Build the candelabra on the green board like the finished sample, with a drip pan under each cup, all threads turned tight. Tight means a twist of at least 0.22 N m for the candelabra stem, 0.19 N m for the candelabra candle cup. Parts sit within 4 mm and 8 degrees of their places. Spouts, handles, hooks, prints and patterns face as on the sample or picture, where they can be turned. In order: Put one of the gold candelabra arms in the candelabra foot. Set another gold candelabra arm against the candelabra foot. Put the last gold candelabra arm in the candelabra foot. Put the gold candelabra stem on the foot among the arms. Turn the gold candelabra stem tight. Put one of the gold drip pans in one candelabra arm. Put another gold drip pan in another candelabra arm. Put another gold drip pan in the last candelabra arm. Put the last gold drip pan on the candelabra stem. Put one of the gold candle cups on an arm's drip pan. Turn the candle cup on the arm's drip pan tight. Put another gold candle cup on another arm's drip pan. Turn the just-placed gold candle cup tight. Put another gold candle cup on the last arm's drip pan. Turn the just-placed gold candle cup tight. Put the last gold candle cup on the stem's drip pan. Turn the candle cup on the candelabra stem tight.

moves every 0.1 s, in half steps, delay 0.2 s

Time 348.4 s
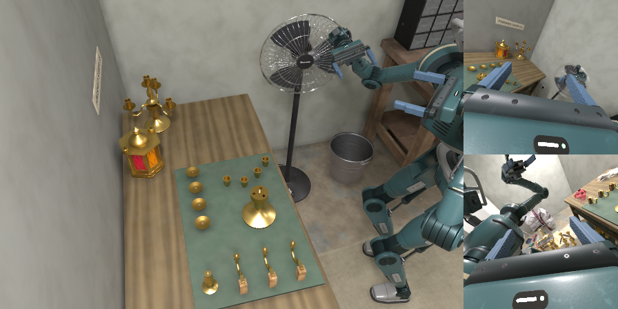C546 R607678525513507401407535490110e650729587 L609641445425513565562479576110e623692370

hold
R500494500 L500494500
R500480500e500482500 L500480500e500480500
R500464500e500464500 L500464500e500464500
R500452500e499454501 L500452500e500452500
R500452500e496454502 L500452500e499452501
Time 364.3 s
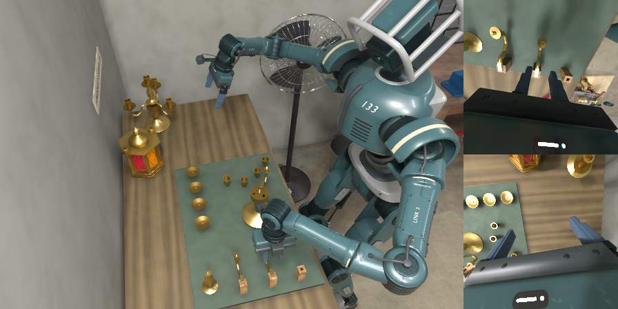C546 R476701523466594500470489595110e538681575 L522742376500600500598500521034e587684339

hold
hold
hold
L497522500501500501500
L494542500
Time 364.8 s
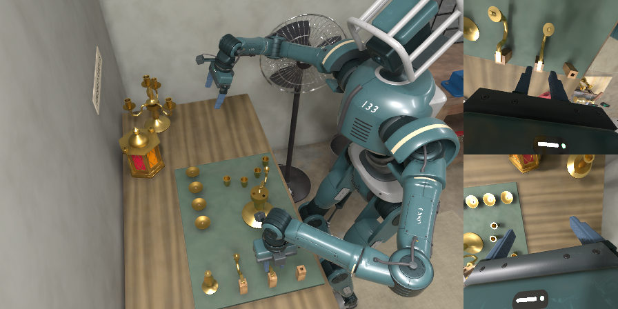C546 R476701523466594500470489595110e538681575 L523743373501600500597499523034e588684339

L496544499500500503500
L497532500
L500518500
L500506500
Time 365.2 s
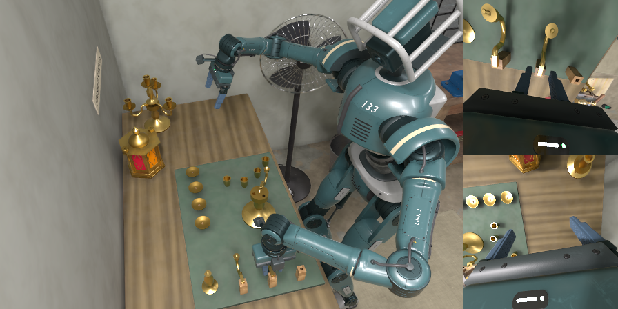C546 R476701523466594500470489595110e538681575 L522750373499600500597501523034e588687339

hold
L500500500500500500466
hold
hold
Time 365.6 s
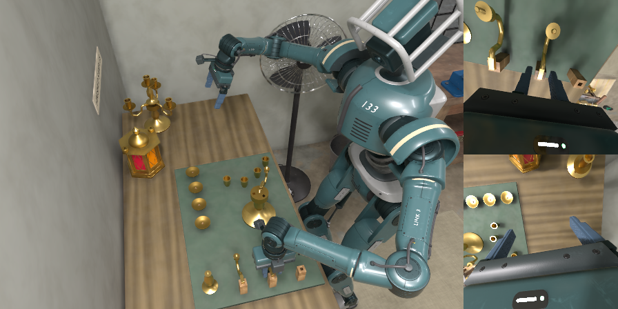C546 R476701523466594500470489595110e538681575 L522752373499600500597501523034e588687340

hold
hold
hold
hold
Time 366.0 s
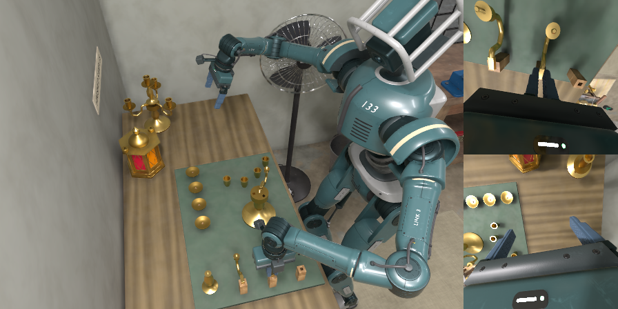C546 R476701523466594500470489595110e538681575 L522752373499600500597501523010e588687340

hold
L500486500
L499472501
L497460506500494500500
L496454516500484500500
L493454543501466501500
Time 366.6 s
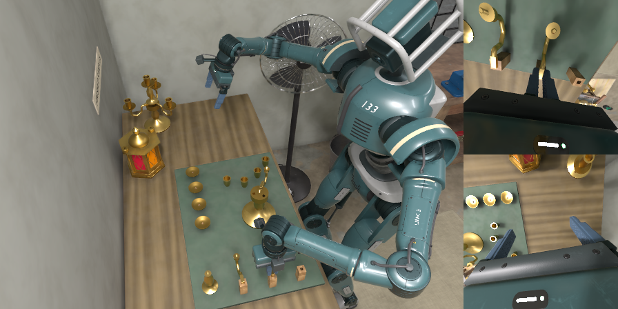C546 R476701523466594500470489595110e538681575 L522748373499600500597501524009e588686339

L488460566501448501500
L483466580501440501500
L482468584500436503500e447500530
L483468586502436504500e446500534
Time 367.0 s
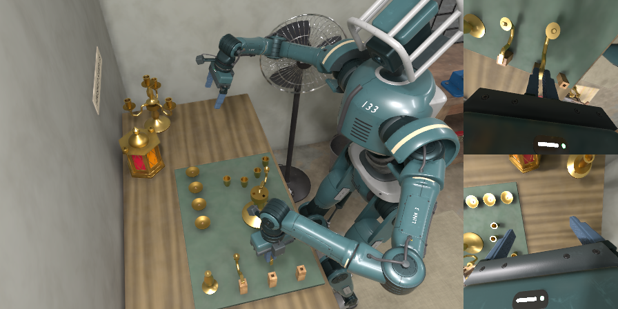C546 R476701523466594500470489595110e538681575 L520739384499600500586501551009e581686343

L485470587503436503500e443500540
L483472586503436503500
L482472587503436503500
L482472587503436503500
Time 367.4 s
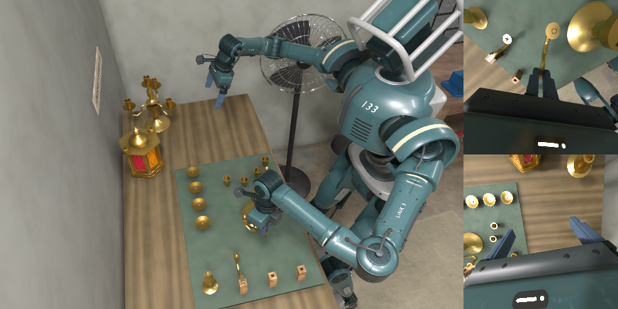C546 R476701523466594500470489595110e538682575 L516733402497600500553501585009e568686351

L483470586503436503500
L485470584503436503500e448484558
L485474581503440503500e451474558
L488478566503452503500e462478549
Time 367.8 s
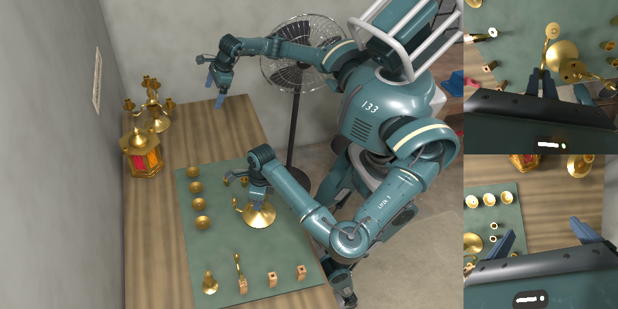C546 R476701523466594500470489595110e538681575 L512727421496600500509500600009e556685364

L492484547501466501500
L495492523501480501500
L499496507
hold
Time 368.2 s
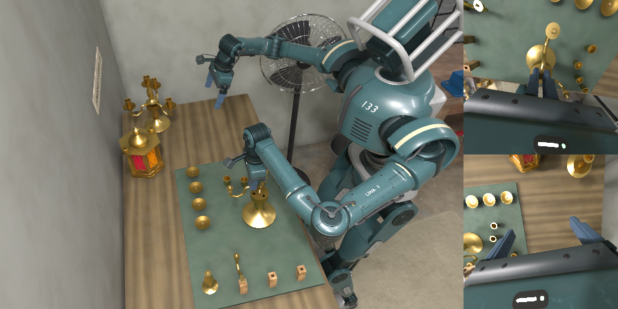C546 R476701523466594500470489595110e538681575 L510723433496600500478499598009e551682371

hold
L501514499499502499500
L500526497
L499528499500502500500
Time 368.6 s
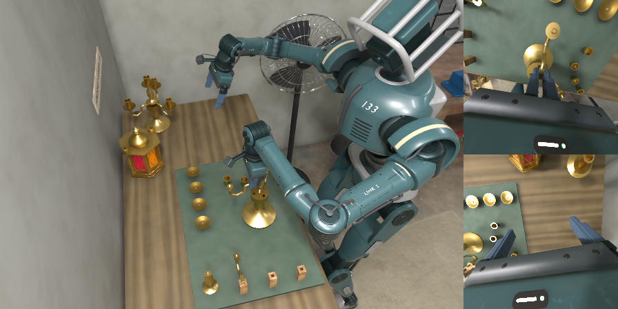C546 R476701523466594500470489595110e538681575 L509723434495600500475499597009e551682372

L500522500500502500500
L500512500
L500504500
hold
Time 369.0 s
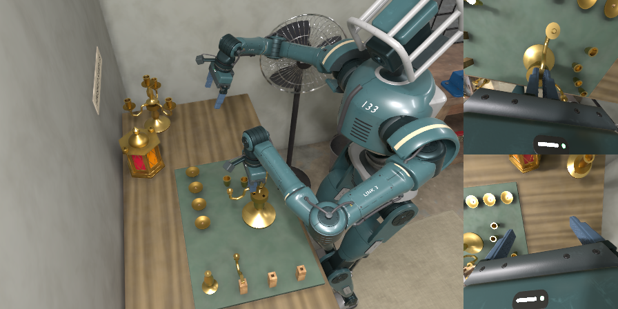C546 R476701523466594500470489595110e538681575 L509729433496600500477500597009e551685372

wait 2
L500500500
L501502501
L501506501
L499508501
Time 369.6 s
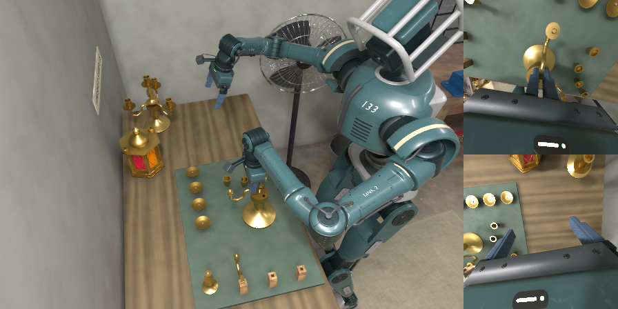C546 R476701523466594500470489595110e538681575 L510729433496600500477500597009e551685372

L499510501
L500510500
L500510500
L500508500
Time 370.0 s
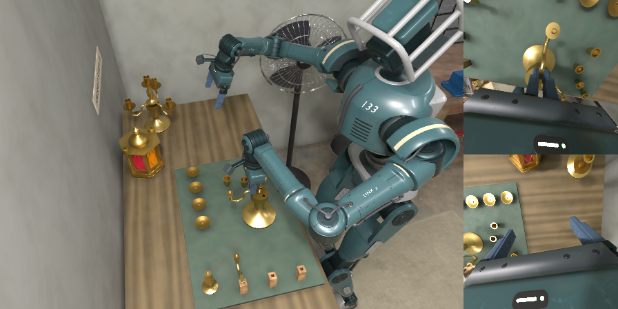C546 R476701523466594500470489595110e538681575 L509732434496600499477500597009e551686372

L500508500
L500508500
L500510500
L500510500
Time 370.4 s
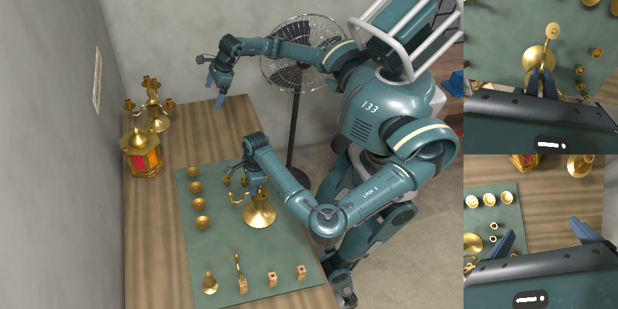C546 R476701523466594500470489595110e538681575 L509734434496600500477500597009e552687372

L500510500
L500510500
L500500500
hold
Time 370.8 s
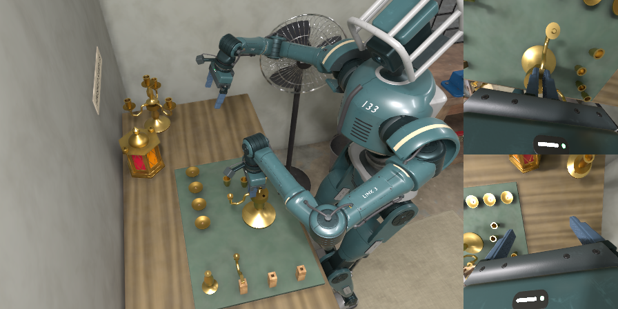C546 R477701523466594500470489595110e538681575 L509735434496600499477500597009e552687372

hold
hold
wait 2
L500500500501500499515
hold
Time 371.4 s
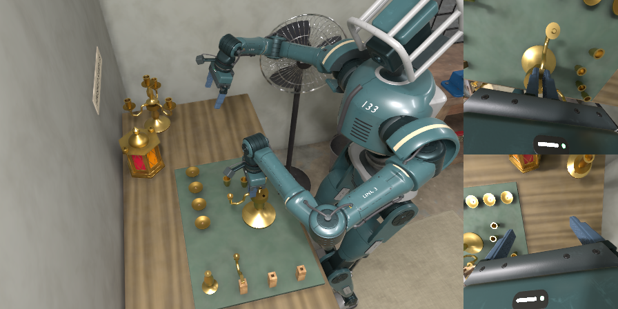C546 R476701523466594500470489595110e538681575 L509735434496600500477500597009e552687372

hold
hold
hold
hold
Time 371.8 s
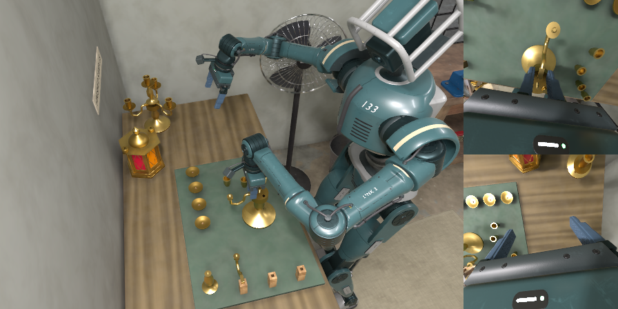C546 R476701523466594500470489595110e538681575 L509735434497600500477499597024e552687372

L500482500
L501466496500498500500
L496466480500486500500
L493480461500472500510
L489494435501458499500
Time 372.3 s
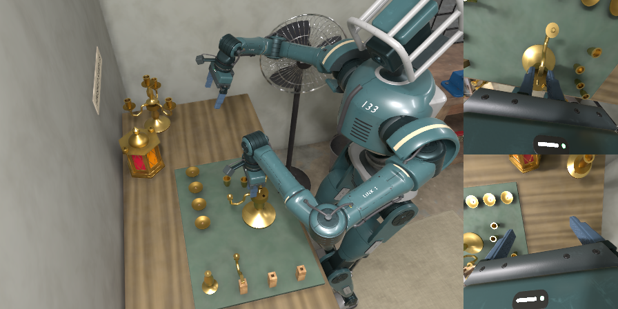C546 R476701523466594500470489595110e538681575 L509731433497600500476499597024e552686371

L487504417501446499500
L487510408501440499500
L487514408501440499500
L487514408500440500500
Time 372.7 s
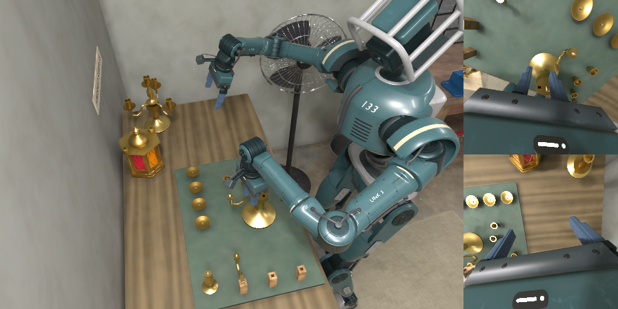C546 R476701523466594500470489595110e538681575 L507729421497600500449499586034e556685364

L487516408500440500500
L487514408501440499500
L485514407501440499500
L485518410501440499500
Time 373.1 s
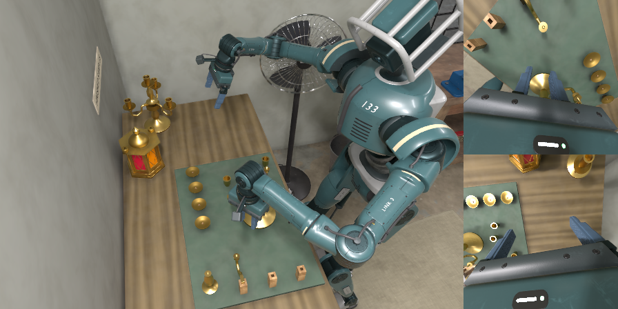C546 R476701523466594500470489595110e538681575 L505732401498600500416498555034e564686355

L487520411500440500500
L487526414499442499500
L487532423500446497500
L492536446500456500500
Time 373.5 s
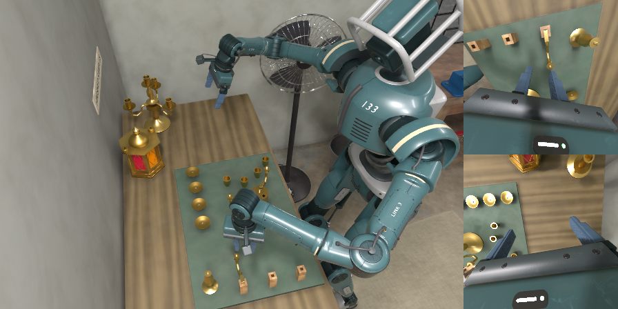C546 R476701523466594500470489595110e538681575 L502735381499600501401499512034e570687350

L496532472500470500500
L500518489500486500500
hold
hold
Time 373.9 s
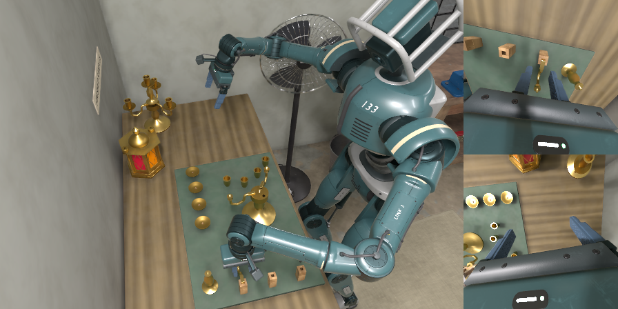C546 R476701523466594500470489595110e538681575 L500743368500600501403500478034e572689349

hold
hold
L496520499499498499500
L496538499497498500500
L499542499
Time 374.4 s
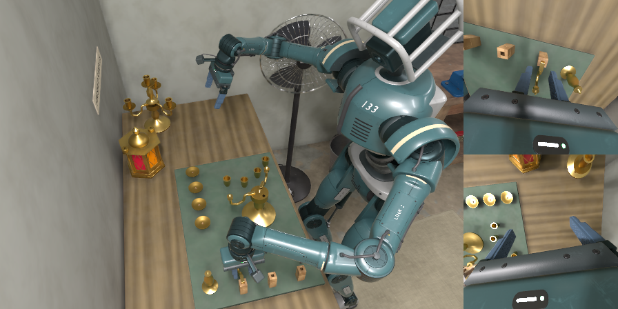C546 R476701523466594500470489595110e538681575 L500743368499600501403500477034e572689349

L499532499
L500518500
hold
hold
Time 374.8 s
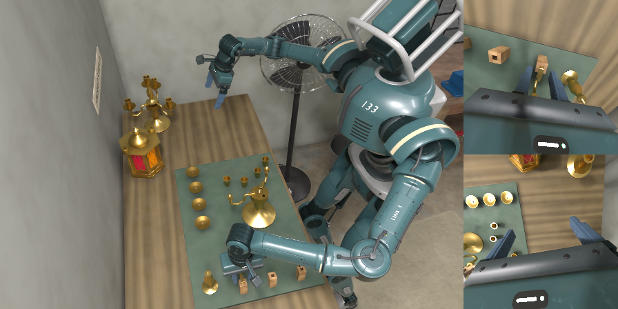C546 R476701523466594500470489595110e538681575 L499751368500600500403500477034e572692351

L501500499500500500466
hold
L500500500
hold
hold
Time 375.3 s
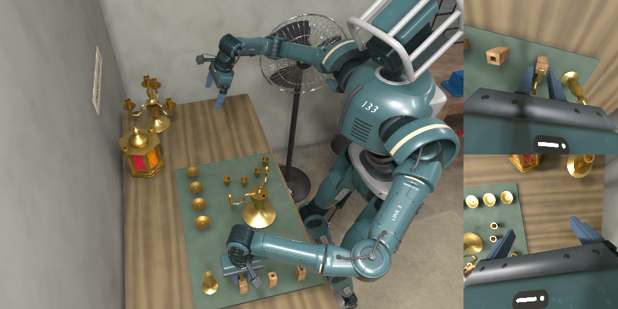C546 R476701523466594500470489595110e538681575 L499752368499600500403499477020e572693350

hold
hold
hold
L500488500
L499472501500502500500
